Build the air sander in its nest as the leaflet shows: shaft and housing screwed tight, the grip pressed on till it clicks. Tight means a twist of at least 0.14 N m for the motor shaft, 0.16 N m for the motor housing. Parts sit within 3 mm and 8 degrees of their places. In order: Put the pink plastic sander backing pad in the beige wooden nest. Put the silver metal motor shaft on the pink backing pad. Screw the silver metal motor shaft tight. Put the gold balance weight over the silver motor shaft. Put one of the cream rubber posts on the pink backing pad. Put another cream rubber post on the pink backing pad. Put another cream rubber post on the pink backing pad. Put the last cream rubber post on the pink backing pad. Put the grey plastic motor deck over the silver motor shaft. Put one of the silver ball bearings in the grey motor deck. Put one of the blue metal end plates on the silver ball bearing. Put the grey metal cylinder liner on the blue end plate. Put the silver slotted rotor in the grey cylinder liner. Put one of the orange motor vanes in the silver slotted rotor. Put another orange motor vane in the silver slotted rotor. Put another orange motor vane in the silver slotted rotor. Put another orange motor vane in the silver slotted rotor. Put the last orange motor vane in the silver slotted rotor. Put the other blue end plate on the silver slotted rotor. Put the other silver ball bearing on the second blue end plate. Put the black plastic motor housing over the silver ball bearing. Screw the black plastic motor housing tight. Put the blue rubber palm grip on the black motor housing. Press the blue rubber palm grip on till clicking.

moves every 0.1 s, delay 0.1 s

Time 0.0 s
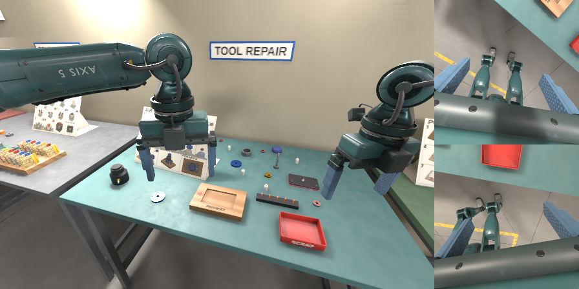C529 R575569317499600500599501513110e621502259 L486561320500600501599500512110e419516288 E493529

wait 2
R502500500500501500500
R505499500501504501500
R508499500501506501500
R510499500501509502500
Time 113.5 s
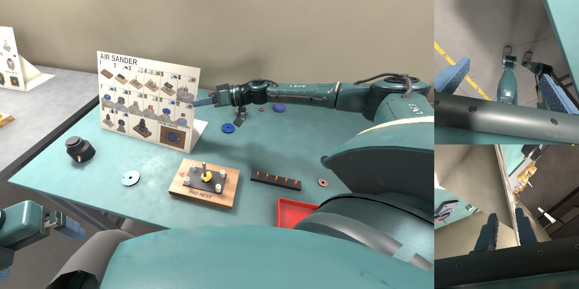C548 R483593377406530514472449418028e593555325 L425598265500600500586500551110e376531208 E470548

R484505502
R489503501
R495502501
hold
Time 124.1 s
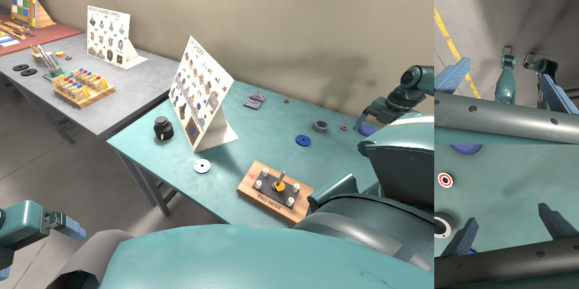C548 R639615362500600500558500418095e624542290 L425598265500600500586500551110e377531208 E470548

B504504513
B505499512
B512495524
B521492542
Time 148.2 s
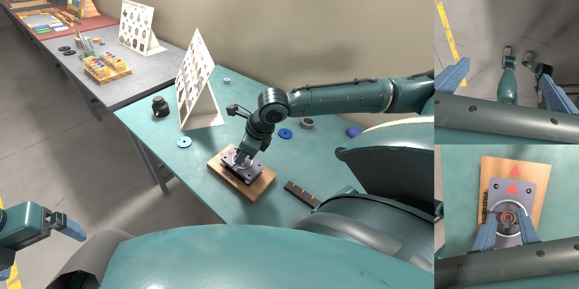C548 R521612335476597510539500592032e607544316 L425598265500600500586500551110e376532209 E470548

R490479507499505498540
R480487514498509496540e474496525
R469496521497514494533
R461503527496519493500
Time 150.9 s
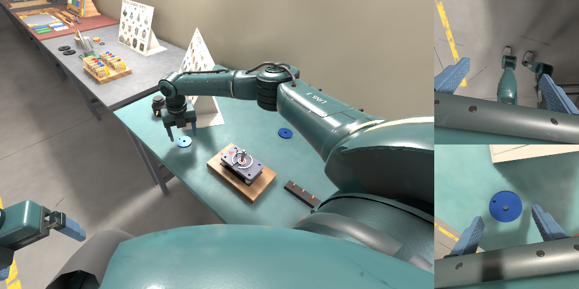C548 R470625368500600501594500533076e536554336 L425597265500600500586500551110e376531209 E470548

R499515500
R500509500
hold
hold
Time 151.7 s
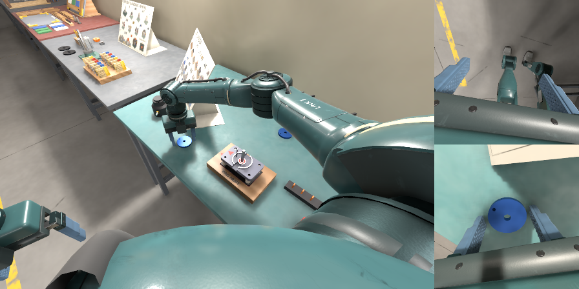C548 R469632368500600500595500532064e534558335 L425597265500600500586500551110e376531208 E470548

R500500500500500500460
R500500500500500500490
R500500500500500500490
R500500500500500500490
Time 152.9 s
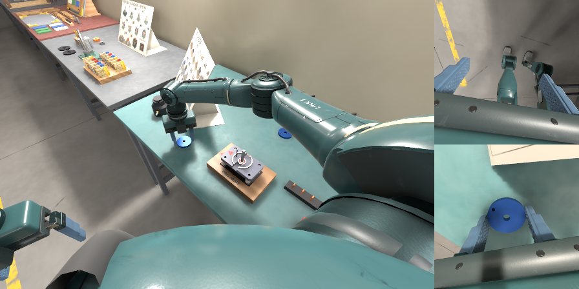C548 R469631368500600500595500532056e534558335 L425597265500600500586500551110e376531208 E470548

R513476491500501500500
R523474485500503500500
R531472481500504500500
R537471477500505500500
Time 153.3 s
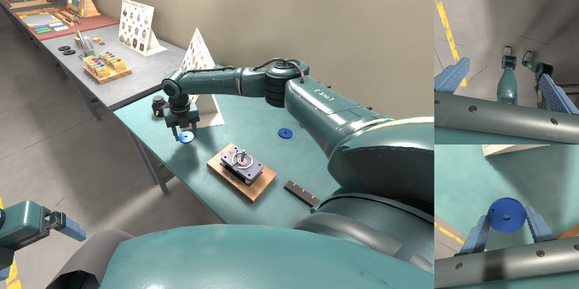C548 R474621365500600501595500531056e543552338 L425598265500600500586500551110e376531208 E470548

R538473475499505500500
R539474474499505500500e547485496
R540476474499504500500e546486493
R540477474500504499500e545488490
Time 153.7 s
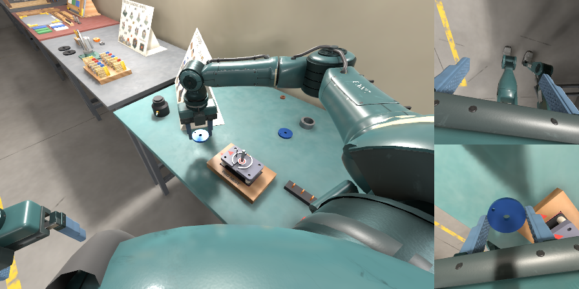C548 R490610355499600501597500524056e563546338 L425598265500600500586500551110e376531208 E470548

R541479473499505499500e542489488
R541480473499505499500
R542483472499505500500
R539487475500505500500
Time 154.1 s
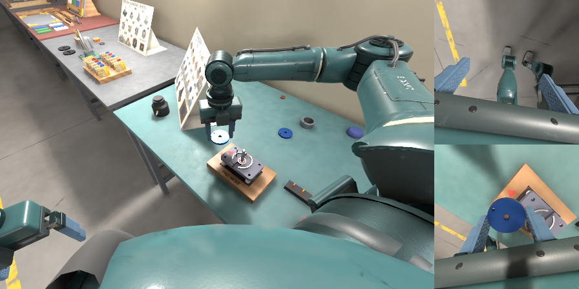C548 R507601344500600500598500518056e582541333 L425597265500600500586500551110e376531208 E470548

R535494477500504500500
R525502484499503499500
R515508490
R506507496
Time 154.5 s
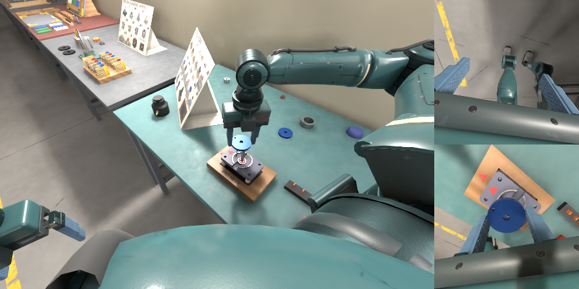C548 R521598335499600501599500512056e596540325 L425597265500600500586500551110e376531208 E470548

hold
R500500500
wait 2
R499503499500501500500
R499505498500502500500
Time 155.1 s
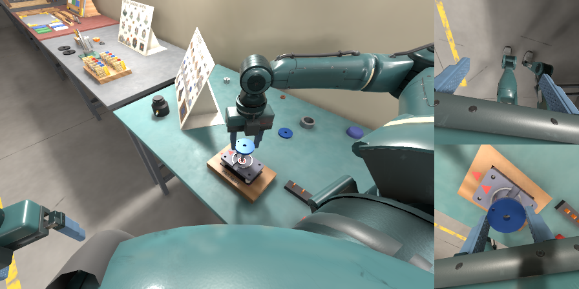C548 R523600334500600500599500512056e597541324 L425597265500600500586500551110e376531208 E470548

R499506498
R500505498
R500505499
R500504500
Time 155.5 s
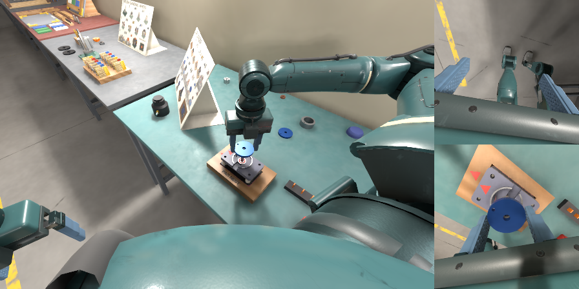C548 R523602333500600500599500510056e597541324 L425597265500600500586500551110e376531208 E470548

R500503500
hold
hold
hold
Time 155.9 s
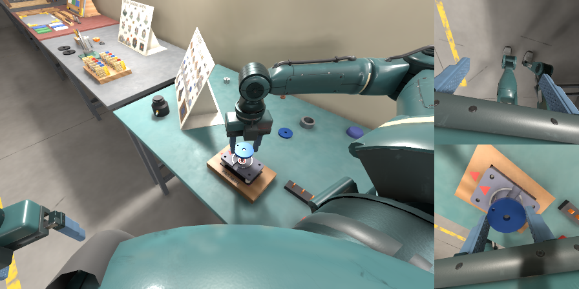C548 R523603334500600500599500510056e597542324 L425597265500600500586500551110e376531208 E470548

R499508500
R499516500
R500521499
R500522499
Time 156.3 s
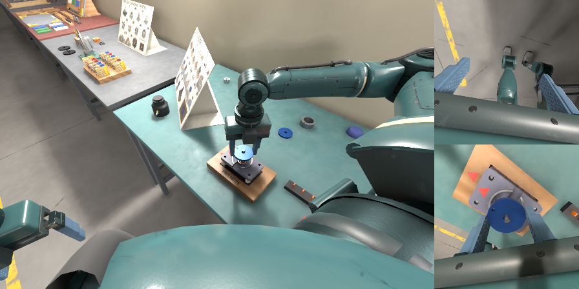C548 R522608334500600500599500510056e597543325 L425597265500600500586500551110e376531208 E470548

R500518499
R499512499
R499506499
hold
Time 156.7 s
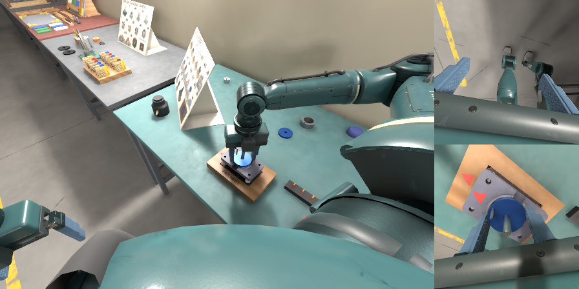C548 R523614334500600500599500510056e596545325 L425597265500600500586500551110e376531208 E470548

hold
R500501499500500501510
hold
R500500499500500500500
hold
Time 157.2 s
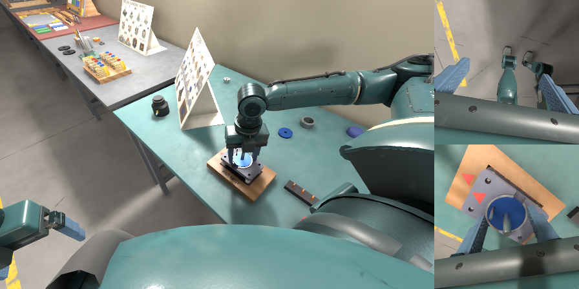C548 R523614333499600500599500510066e596545325 L425597265500600500586500551110e376531209 E470548

R500498501
R500485501e501491500
R501472502500500500509
R506466505
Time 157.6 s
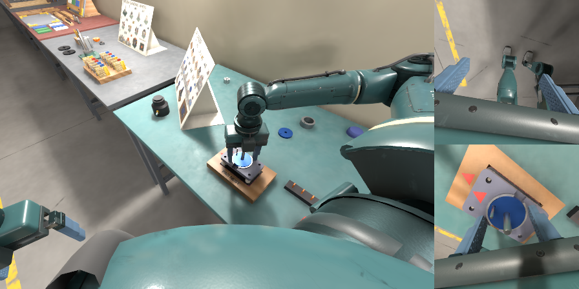C548 R523613333500600500599500510066e596544325 L425597265500600500586500551110e376531208 E470548

R513469510
R525477520500501500500
R536486529499502500500
R543495534499502499500
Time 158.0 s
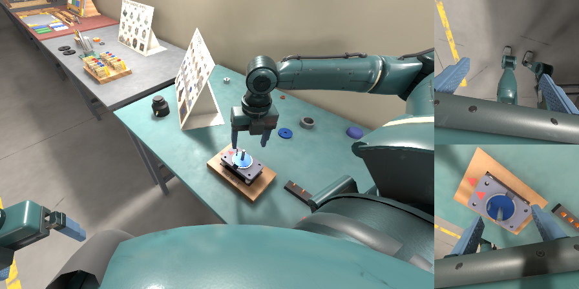C548 R528600338500600500600500510075e602540321 L425597265500600500586500551110e376531209 E470548

R545501536500502499500
R546506536
R546508536500502500500
R545511536
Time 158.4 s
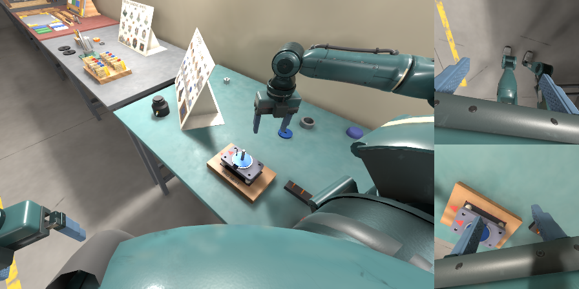C548 R546600353500600500600500507075e610540313 L425597265500600500586500551110e376531208 E470548

R544513535500502500500
R544514535
R544515535500502499500
R544516535
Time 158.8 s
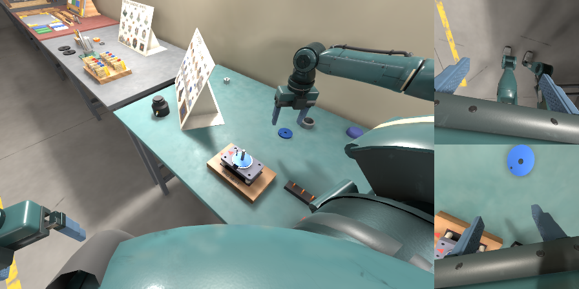C548 R564605368499600499600501505075e612541310 L425597265500600500586500551110e376531208 E470548

R543518535501502500500
R542519535501502500500e489502514
R542521534e484503519
R539521533500501500500
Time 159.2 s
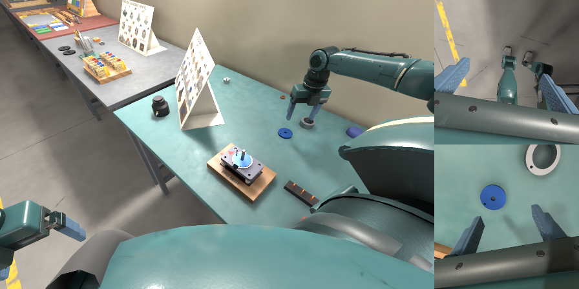C548 R583612383499600499600501502075e609542314 L425597265500600500586500551110e376531208 E470548

R536522530
R527520523500501499500
R517517516501501499500
R507510508
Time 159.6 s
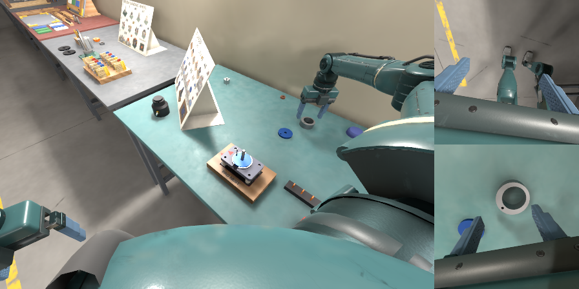C548 R598620395500600499600500500075e599546322 L425597265500600500586500551110e376531208 E470548

hold
hold
hold
R501503501500493500500
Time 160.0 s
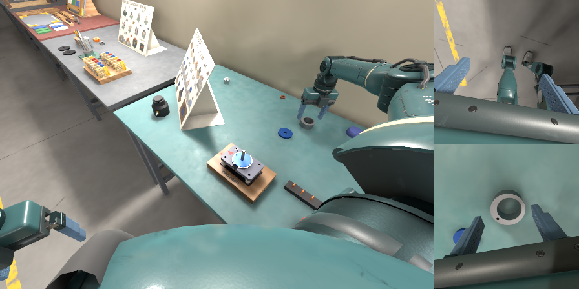C548 R599623397500600500600500500075e596548324 L425597265500600500586500551110e376531209 E470548

R502506501500486500500
R501511501500485500500
R500515500500488501500
R500516500
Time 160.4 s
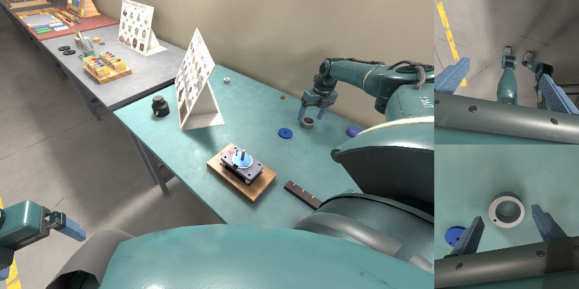C548 R600625397500600500599500514075e595549325 L425597265500600500586500551110e376531208 E470548

R500513500500498500500
R500508500
hold
hold
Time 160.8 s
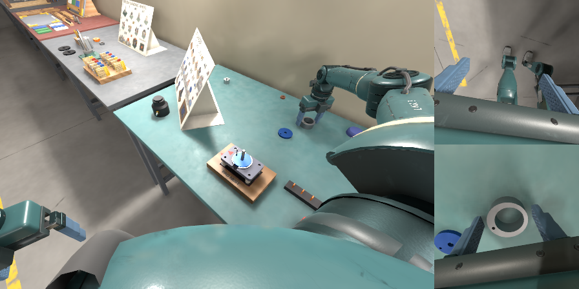C548 R600631397500600500598500520075e593552326 L425597265500600500586500551110e376531208 E470548

R500500500500500500460
R500500500500500500460
R500500500500500500460
R500500500500500500460
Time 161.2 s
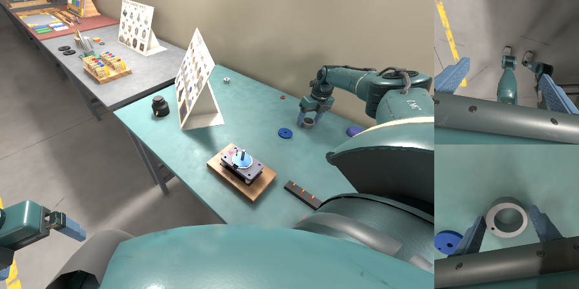C548 R600631397500600500598500520064e593552326 L425597265500600500586500551110e376531208 E470548

R500500500500500500490
R500500500500500500490
R500500500500500500490
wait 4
R500492500
R499484499
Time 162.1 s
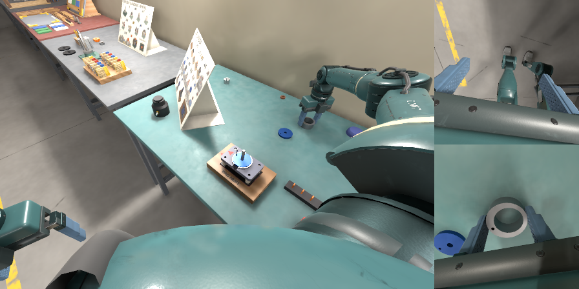C548 R600631397500600500598500520057e593552326 L425597265500600500586500551110e376531208 E470548

R492479494500504500500
R483478487500508500500
R473477478500512500500
R465477472500516500500
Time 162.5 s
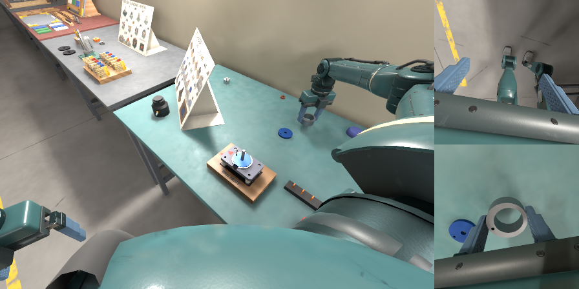C548 R595622394500600500599500513057e599548322 L425597265500600500586500551110e376531208 E470548

R459478468501519500500
R457479467500520500500
R457481466500519500500
R457482466500519500500
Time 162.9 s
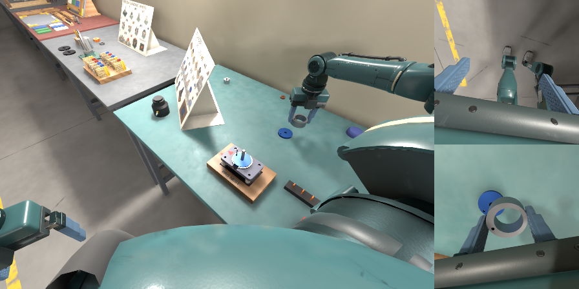C548 R579614380500600500599500486057e609543314 L425597265500600500586500551110e376531209 E470548

R456482466500520500500
R456482466500520500500
R456484466500520500500
R455485465500520501500
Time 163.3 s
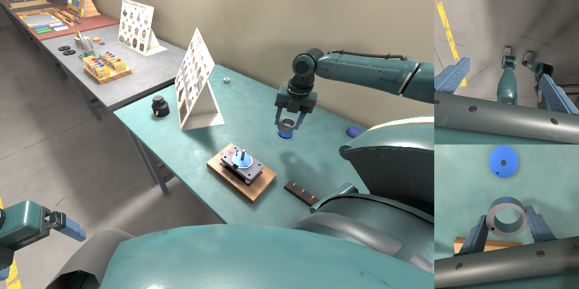C548 R564608367501600500593500463057e612542310 L425597265500600500586500551110e376531208 E470548

R455485465500521501500e494496508
R455486465500521500500e490495512 Le501498501
R455487466500520500500
R455489465500520500500
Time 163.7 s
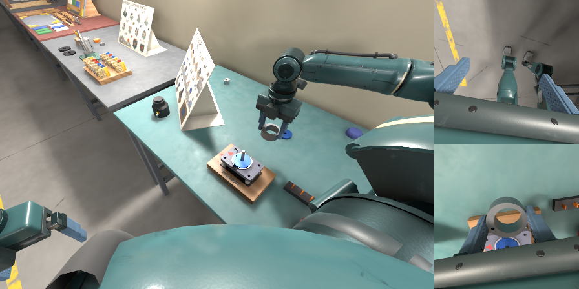C548 R543602350500600500576500435057e610541313 L425598265500600500586500551110e376531209 E470548

R457491467500520501500
R460494469500518501500
R469499476500514501500
R479504484500510500500e485499512 Le500501500
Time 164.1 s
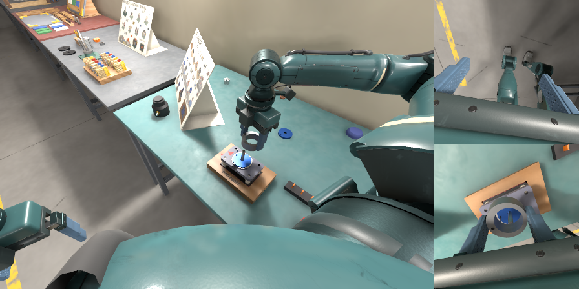C548 R526598337500600500556500417057e602541321 L425598265500600500586500551110e376531209 E470548

R490504492
hold
hold
hold
R500505500
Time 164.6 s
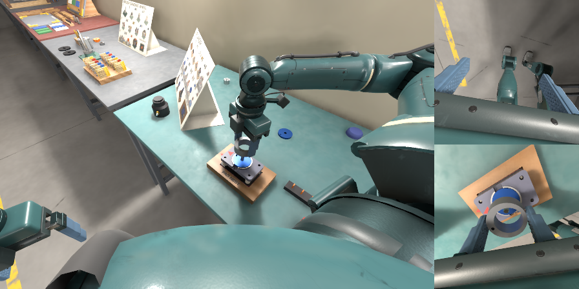C548 R523600334500600500551500414057e597541324 L425598265500600500586500551110e376532209 E470548

R500511500500501500500
R500512499
R499509500
R500507500
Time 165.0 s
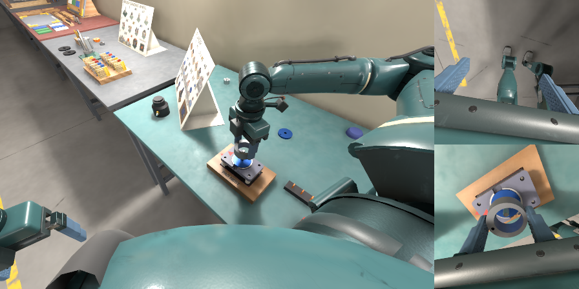C548 R523603333500600500550499413057e597542324 L425598265500600500586500551110e376532208 E470548

R500506500
R500503500
hold
hold
